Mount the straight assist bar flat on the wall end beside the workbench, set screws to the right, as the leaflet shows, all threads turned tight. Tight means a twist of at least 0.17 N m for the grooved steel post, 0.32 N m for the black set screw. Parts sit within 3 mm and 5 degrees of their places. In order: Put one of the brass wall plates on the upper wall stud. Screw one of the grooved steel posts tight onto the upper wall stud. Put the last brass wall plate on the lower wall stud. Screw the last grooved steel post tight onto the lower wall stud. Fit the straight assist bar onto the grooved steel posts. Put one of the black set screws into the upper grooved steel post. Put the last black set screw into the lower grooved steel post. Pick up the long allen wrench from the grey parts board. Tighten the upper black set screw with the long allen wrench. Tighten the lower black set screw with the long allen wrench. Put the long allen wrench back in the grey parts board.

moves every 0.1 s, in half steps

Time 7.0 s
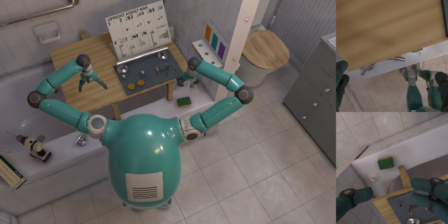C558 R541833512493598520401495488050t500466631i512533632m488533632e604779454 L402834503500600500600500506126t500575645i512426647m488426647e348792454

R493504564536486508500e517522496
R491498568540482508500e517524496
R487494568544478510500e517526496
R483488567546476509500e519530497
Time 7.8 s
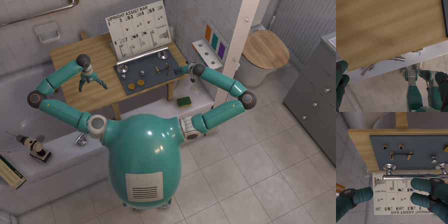C558 R532828541464564568413504450050t500466631i512533632m488533632e611790453 L402834503500600500600500506126t500575645i512426647m488426647e348792454

R441460523559456503500
R433458504561454504500e513544510
R426452486562450507500e516556513
R419448466562446508500e512556518
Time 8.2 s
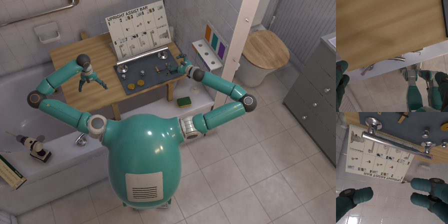C558 R519819543441535573431525432050t500466631i512533632m488533632e614799455 L402834503500600500600500506126t500575645i512426647m488426647e348792454

R418448446560444508500e507550520
R418446427558442511500e503548525
R422448413552440515500e500544530
R428452398544436514500e492542540
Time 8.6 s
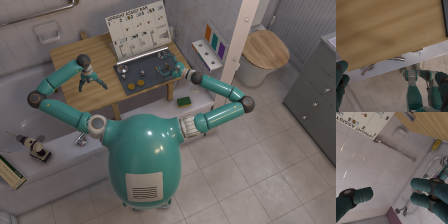C558 R501807529413501549459553426050t500466631i512533632m488533632e614809461 L402834503500600500600500506126t500575645i512426647m488426647e348792454

R436460393537434511500e490538546
R449476394528436505500e482526549
R458490398522440499500e480516548
R465506403520442489500e473512554
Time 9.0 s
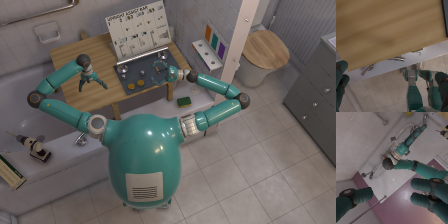C558 R487799502401488497494571430050t500466631i512533632m488533632e611815471 L402834503500600500600500506126t500575645i512426647m488426647e348792454

R471522410519444480500e470506557
R480538418519446471500e465498557
R487552427519452465500e465488553
R492564440520458458500e460486553
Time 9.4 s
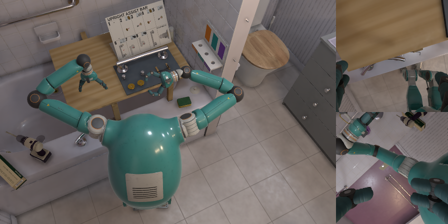C558 R482807483410510458534577445050t500466631i512533632m488533632e604815482 L402834503500600500600500506126t500575645i512426647m488426647e348792454

R500570454524464454500
R507572473525470450500
R514572488527478446500
R517568501529484447500
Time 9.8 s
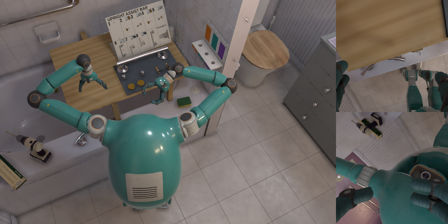C558 R484824476433548444571564471050t500466631i512533632m488533632e595809492 L402834503500600500600500506126t500575645i512426647m488426647e348792454

R521562513531488448500
R524556525532494450500
R525546534533498453500
R525536539534502456500
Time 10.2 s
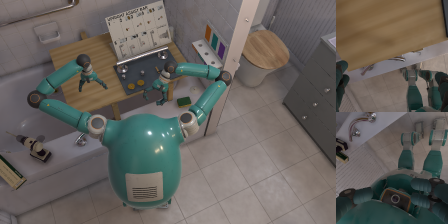C558 R490837481460580456591539488050t500466631i512533632m488533632e586802498 L402834503500600500600500506126t500575645i512426647m488426647e348792454

R523526542534506460500
R523518544532508466500
R523510544528508469500e474462506
R520504541527508472500
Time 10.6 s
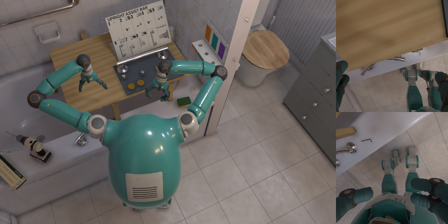C558 R494842490480595476598518490050t500466631i512533632m488533632e580794501 L402834503500600500600500506126t500575645i512426647m488426647e348792454

R515500537525508476500
R513498531521508481500
R513496527519506486500
R509496519515504489500
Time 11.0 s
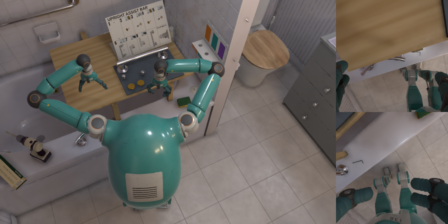C558 R498842498495600494599504486050t500466631i512533632m488533632e575789502 L402834503500600500600500506126t500575645i512426647m488426647e348792454

R505498513509504493500
R501498507504502495500
hold
R500500500
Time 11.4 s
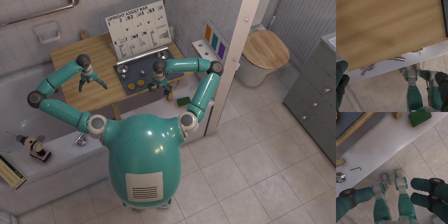C558 R499841501500600500599500484050t500466631i512533632m488533632e574788502 L402834503500600500600500506126t500575645i512426647m488426647e348792454

hold
hold
R487502516
R470504535499498497500e464500518
R452510558498498495500e443502528
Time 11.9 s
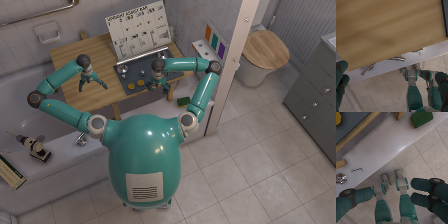C558 R498841503500600500599499484050t500466631i512533632m488533632e570788504 L402834503500600500600500506126t500575645i512426647m488426647e348792454

R438514576498498495500
R426518593496496500500
R420522603495498507500
R423524600499500508500
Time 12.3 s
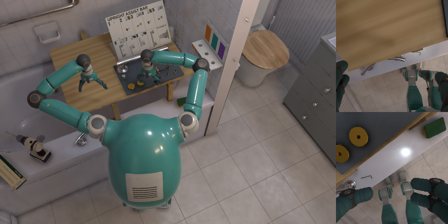C558 R484845520502600496599497486050t500466631i512533632m488533632e554793511 L402834503500600500600500506126t500575645i512426647m488426647e348792454

R431522588504502506500
R444518572
R456514558506502500500
R469512543506502500500
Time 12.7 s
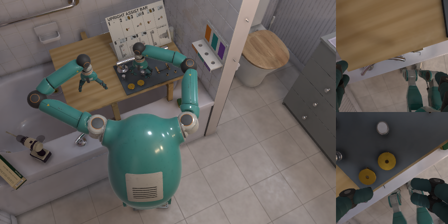C558 R469850539500600497599500485050t500466631i512533632m488533632e539797514 L402834503500600500600500506126t500575645i512426647m488426647e348792454

R479508528506502500500
R489504515
hold
hold
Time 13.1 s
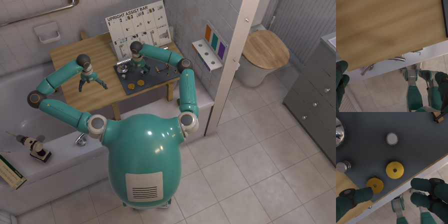C558 R466851543500600500599500484050t500466631i512533632m488533632e535798514 L402834503500600500600500506126t500575645i512426647m488426647e348792454

hold
R503518499
R504538500
R507556499e514520504
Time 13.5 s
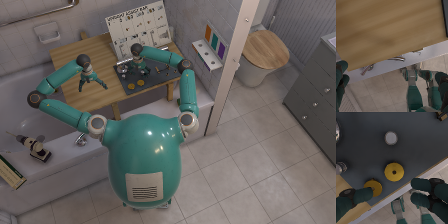C558 R467856543500600500599500484050t500466631i512533632m488533632e536800515 L402834503500600500600500506126t500575645i512426647m488426647e348792454

R505562498
R504556500
R503548499
R502540501
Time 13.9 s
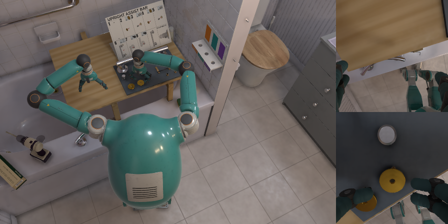C558 R468868543500600500599500484050t500466631i512533632m488533632e538805516 L402834503500600500600500506126t500575645i512426647m488426647e348792454

R500536500
R500532500
R500528500
R500516500
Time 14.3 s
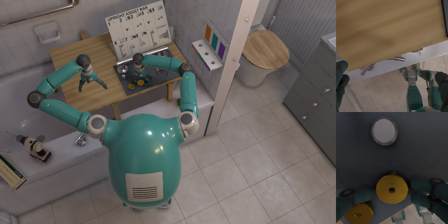C558 R468875543500600500599500484050t500466631i512533632m488533632e538808516 L402834503500600500600500506126t500575645i512426647m488426647e348792454

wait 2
Rt500504499i500496499m500496499
R500500500t500505499i500495499m500495499
hold
Ri500494499m500494499
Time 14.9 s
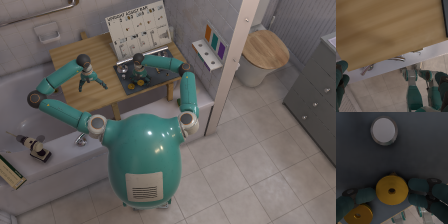C558 R468875543500600500599500484043t500469630i512529631m488529631e538809516 L402834503500600500600500506126t500575645i512426647m488426647e348792454

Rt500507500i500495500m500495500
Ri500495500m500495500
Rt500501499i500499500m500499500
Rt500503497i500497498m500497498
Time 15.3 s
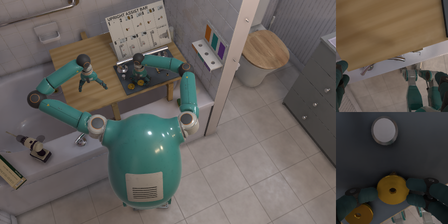C558 R468874542500600500599500484038t500472630i512526631m488527631e538809516 L402834503500600500600500506126t500575645i512426647m488426647e348792454

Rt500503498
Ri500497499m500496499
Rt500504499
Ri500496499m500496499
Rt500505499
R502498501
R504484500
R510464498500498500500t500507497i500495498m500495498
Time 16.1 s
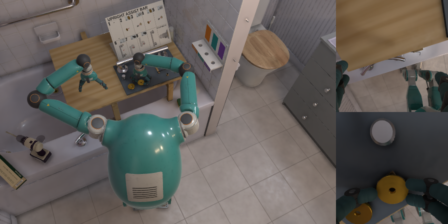C558 R468872542500600500599500484037t500472630i512526631m488526631e538808516 L402834503500600500600500506126t500575645i512426647m488426647e348792454

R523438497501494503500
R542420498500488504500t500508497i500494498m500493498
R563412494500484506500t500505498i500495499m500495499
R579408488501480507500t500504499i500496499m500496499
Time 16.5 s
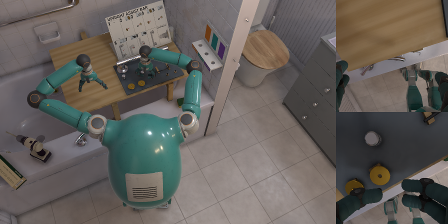C558 R479855542496600500600504494023t500480627i512520629m488520629e548801514 L402834503500600500600500506126t500575645i512426647m488426647e348792454

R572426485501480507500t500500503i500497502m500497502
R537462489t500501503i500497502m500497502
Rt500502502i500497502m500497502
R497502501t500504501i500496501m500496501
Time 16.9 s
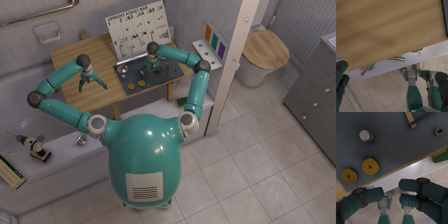C558 R486848540493600501600507501018t500481630i512516631m488517631e559797511 L402834503500600500600500506126t500575645i512426647m488426647e348792454

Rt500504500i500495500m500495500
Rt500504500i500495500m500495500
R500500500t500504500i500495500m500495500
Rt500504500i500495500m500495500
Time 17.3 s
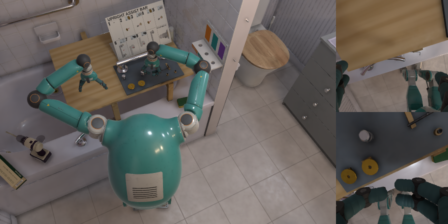C558 R486848540493600500600507500008t500486630i512511631m488511631e559797511 L402834503500600500600500506126t500575645i512426647m488426647e348792454

Rt500504500i500495500m500495500
Rt500504500i500495500m500495500
R498502499t500496500i500506500m500506500
R487514501501504498500t500486501i500516500m500516500
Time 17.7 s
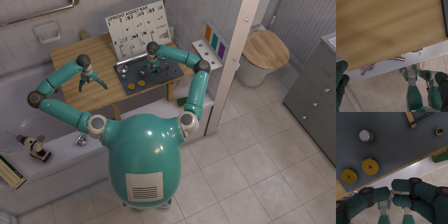C558 R485848540493600501600507500005t500487630i512509631m488510631e558797511 L402834503500600500600500506126t500575645i512426647m488426647e348792454

R472530504499508497500t500479500i500520500m500522500
R456546506500512496500t500481501i500521501m500520501
R448558506500514494500i500514501
R446560505499514493500
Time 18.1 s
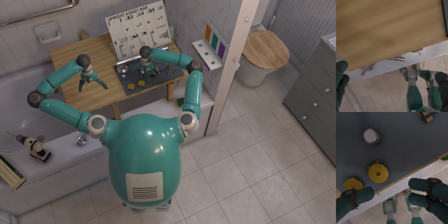C558 R477857541497600501600503493045t500468631i512530632m488530632e549801514 L402834503500600500600500506126t500575645i512426647m488426647e348792454

R450556505500514496500
R464548504499510497500
R478540501501506498500
R490538502
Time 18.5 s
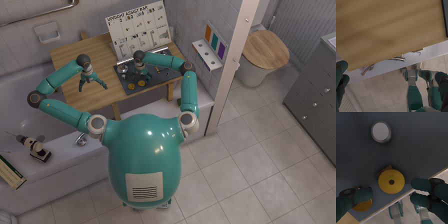C558 R469869541500600500599500485050t500465631i512533632m488532632e540806516 L402834503500600500600500506126t500575645i512426647m488426647e348792454

R496536500
R498534499
R500528500500500500500
R502516501
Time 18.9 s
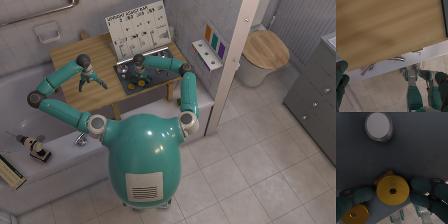C558 R469875541500600500599500485050t500465631i512533632m488532632e539810516 L402834503500600500600500506126t500575645i512426647m488426647e348792454

R500506500
R500500500
hold
Rt500505498i500496499m500496499
Rt500506498i500495499
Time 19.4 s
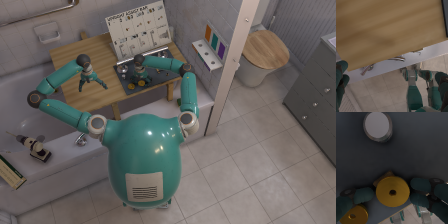C558 R469876541500600500599500485049t500466631i512533632m488532632e539810516 L402834503500600500600500506126t500575645i512426647m488426647e348792454

Rm500496499
Ri500495499m500494499
Rt500502500i500495500
Rt500501500i500495500m500500499
Rt500504499i500499499m500499499
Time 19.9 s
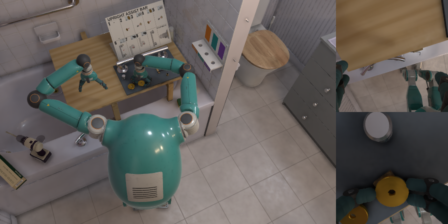C558 R469876541500600500599500485039t500470630i512526631m488527631e539810516 L402834503500600500600500506126t500575645i512426647m488426647e348792454

Rt500509497i500495498m500495498
Rt500511496i500494497m500492498
Ri500493497
Ri500492497m500492498
hold
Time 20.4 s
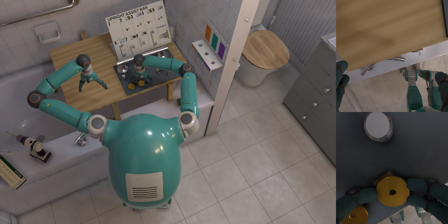C558 R469876541500600500599500485037t500473629i512526630m488527630e539810516 L402834503500600500600500506126t500575645i512426647m488426647e348792454

hold
R506482500
R515462500
R533442499497496501500
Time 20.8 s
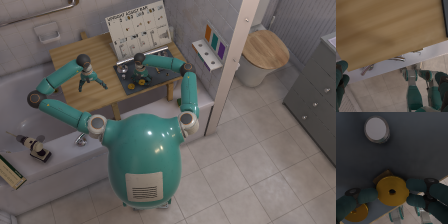C558 R470872542500600500599500485036t500473629i512526630m488526630e541808516 L402834503500600500600500506126t500575645i512426647m488426647e348792454

R553430498495492502500t500510496
R577420498497490503500t500511495i500492497m500491497
R594420492497488503500t500513494i500491496e585460477
R604424485495486502500i500490496m500490496e594462468
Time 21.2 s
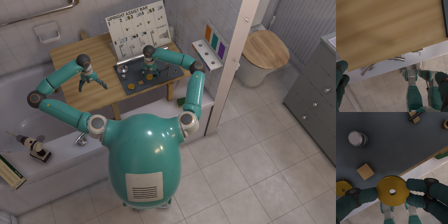C558 R483858541499600498600501490036t500473629i512526630m488526630e556800513 L402834503500600500600500506126t500575645i512426647m488426647e348792454

R605428477494484504500e594468461
R608436470496482505500
R609436463498480504500
R609442457498482504500
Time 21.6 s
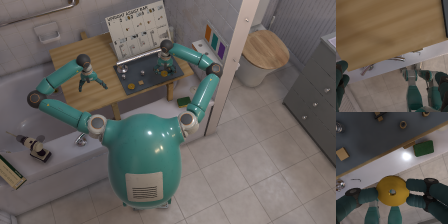C558 R509841535495600495600505505036t500473630i512526630m488526630e577795503 L402834503500600500600500506126t500575645i512426647m488426647e348792454

R608442454500482506500
R609442452503482508500
R607440452507482509500
R604436455512484512500
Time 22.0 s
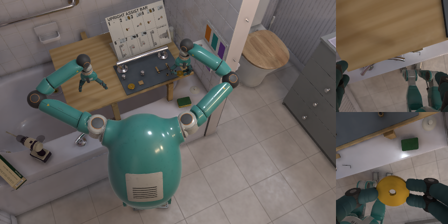C558 R532828525490599497598511518036t500473630i512526630m488526630e597792485 L402834503500600500600500506126t500575645i512426647m488426647e348792454

R604432459520484515500
R603428465528488516500
R603422472534490517500
R600418479541494517500
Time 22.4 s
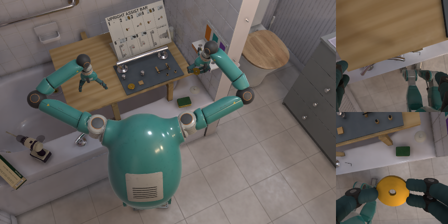C558 R555812518477596515594517530036t500473630i512526630m488526630e611792459 L402834503500600500600500506126t500575645i512426647m488426647e348792454

R599416485545498517500e527510383
R599416487547498518500e518518395
R599416487551496519500e512526403
R600416490555496519500e507530416
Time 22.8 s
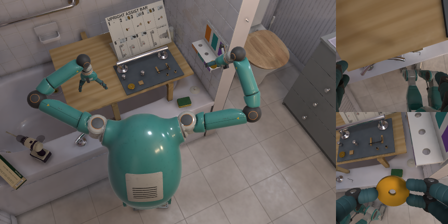C558 R576793516464581546590518539036t500473630i512526630m488526630e615795435 L402834503500600500600500506126t500575645i512426647m488426647e348792454

R598416494558496518500
R596416503559494518500
R593416515561494519500
R593422531561500519500
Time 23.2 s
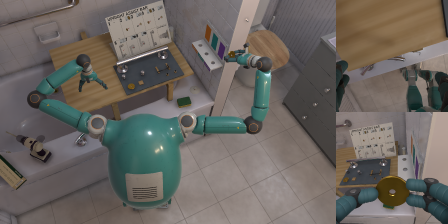C558 R596774517451548573586511550036t500473630i512526630m488526630e616802425 L402834503500600500600500506126t500575645i512426647m488426647e348792454

R592426539557504520500
R585436540550508515500
R576446541541512511500e504510526
R558458542532514507500e503504525
